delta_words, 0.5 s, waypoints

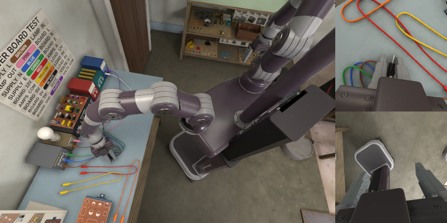R 513 646 671, 0 100 0, 97 0 24, 94. L -269 852 137, 28 86 -42, -84 0 -55, 19. Base. Camera 872, 3 90 44, 100 -4 0

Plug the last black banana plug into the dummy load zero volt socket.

R right 0 tipaway 0 L right 1 down 2 tipaway 0 close 19 B500500500
